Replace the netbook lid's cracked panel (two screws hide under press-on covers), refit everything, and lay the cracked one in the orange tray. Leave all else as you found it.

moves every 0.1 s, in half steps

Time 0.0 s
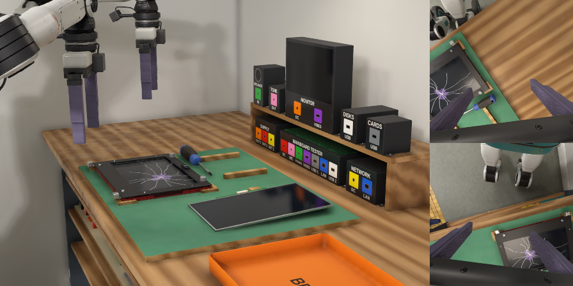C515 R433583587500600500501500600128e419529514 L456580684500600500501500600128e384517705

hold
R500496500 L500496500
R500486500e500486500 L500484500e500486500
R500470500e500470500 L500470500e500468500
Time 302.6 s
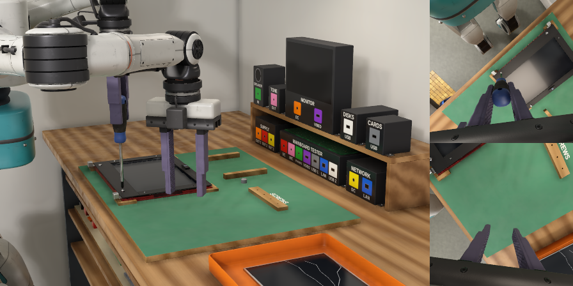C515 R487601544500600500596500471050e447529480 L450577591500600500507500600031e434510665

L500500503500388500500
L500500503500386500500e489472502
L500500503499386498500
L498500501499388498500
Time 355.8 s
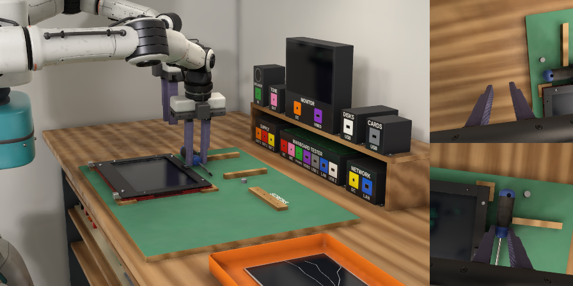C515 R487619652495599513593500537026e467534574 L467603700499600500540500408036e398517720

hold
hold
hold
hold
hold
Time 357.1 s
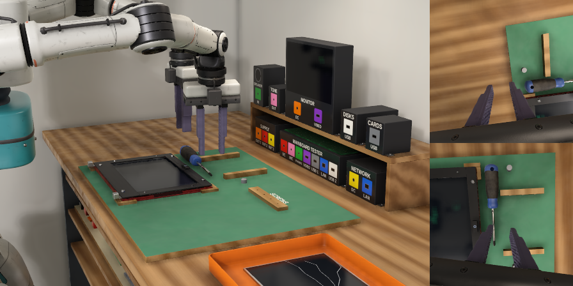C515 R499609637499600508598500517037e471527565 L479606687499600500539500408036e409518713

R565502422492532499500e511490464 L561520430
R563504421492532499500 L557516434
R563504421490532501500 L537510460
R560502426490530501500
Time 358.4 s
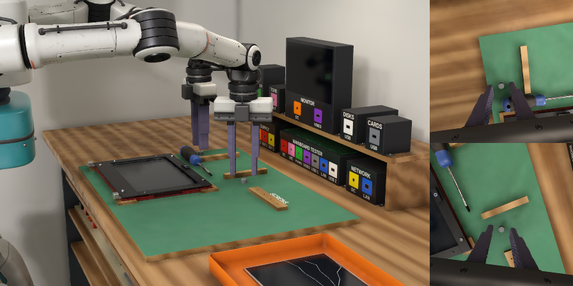C515 R516616616500600500599500488037e473530557 L489615676499600500539500408036e422525701

R500522500 L500522500
R502518499 L500518500
R500510500
R500502500
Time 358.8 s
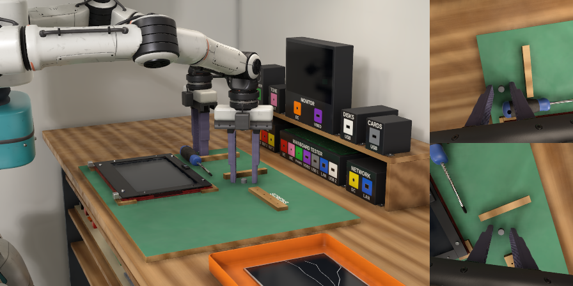C515 R516619616500600500599500488037e473532557 L489619676500600500539500408036e422527701

hold
R500500500500500500463 L500500500500500500464
hold
hold
hold
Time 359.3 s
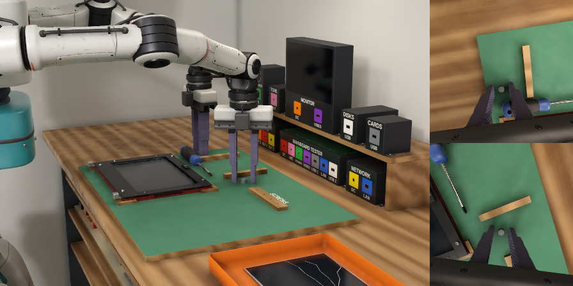C515 R516619616500600500599500488020e473532557 L489619676500600500539500408021e422527701

hold
hold
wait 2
R500492500 L500492500
R497482500 L500480500e497482500
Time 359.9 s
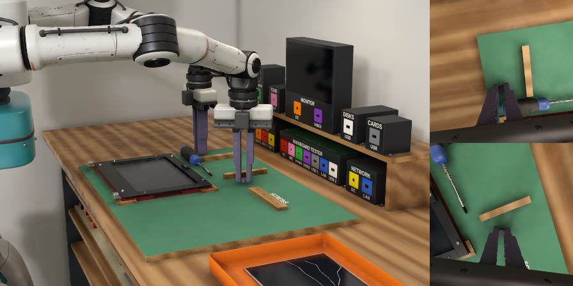C515 R516618616500600500599500488012e473532557 L489618676500600500539500408013e422527701

R482470495 L497460497
R464462489 L488444489
R441462485 L464452468
R422468481 L440472446
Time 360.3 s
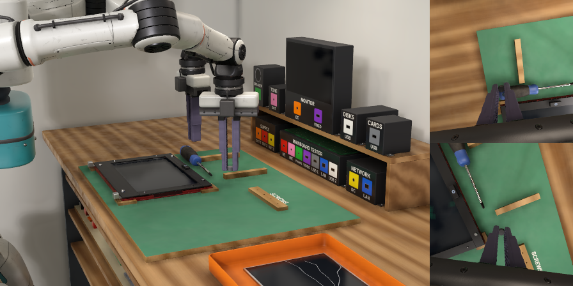C515 R506611613501600500599499488012e474524549 L483608671500600500539500408013e420520703

R416474477e496450453 L426486434
R422476478e494456463 L426490434
R451486487e497480479 L453494459
R483496496 L485498486
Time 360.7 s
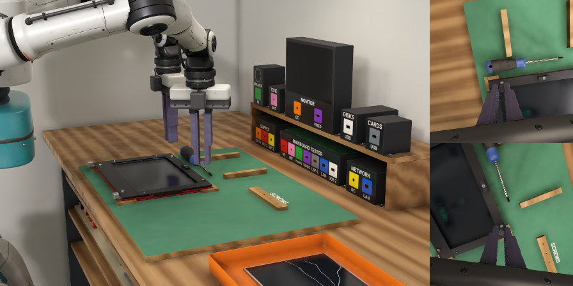C515 R492606610501600501599500488012e473515541 L471606660500600500539500408013e416514705

hold
L500502500
R501504502 L500502500
R501522502 L502522499
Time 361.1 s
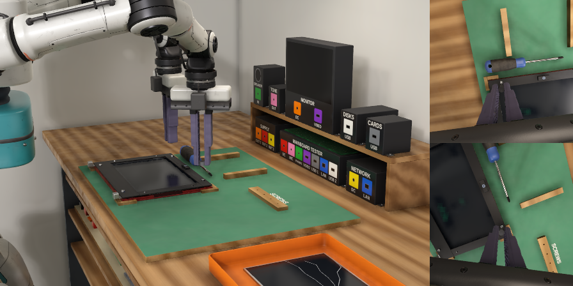C515 R492607610500600500599500488012e473516541 L471607660500600500539500408013e416514705

R502542499 L503542500
R502538499 L503538500
R500524500 L500524500
R500516500 L500516500
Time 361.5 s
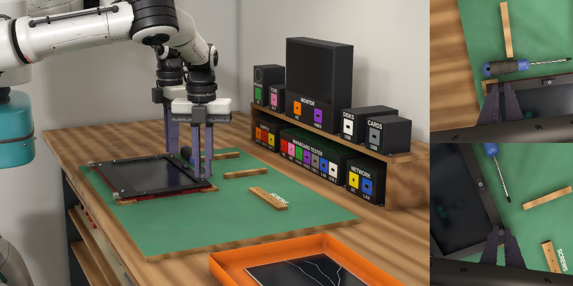C515 R492615610500600500599500488012e474520542 L471614660500600500539500408013e418518705

R500514500 L500514500
hold
R500502500
hold
hold
R500502500500500500512 L500500500500500500511
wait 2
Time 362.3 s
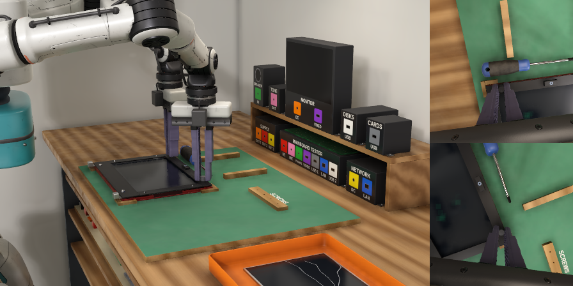C515 R493616610500600500599500488012e474521542 L471616660500600500539500408013e418519705

hold
hold
hold
R500492500 L500494500
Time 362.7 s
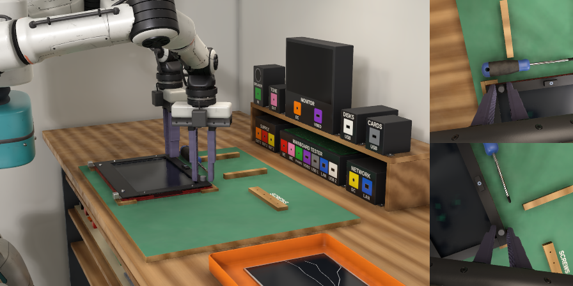C515 R493616610500600500599500488024e474521542 L471616660500600500539500408024e418519705

R500480500 L500482500
R500478500500500500476 L502480499500500500476
L502490499
L500498500
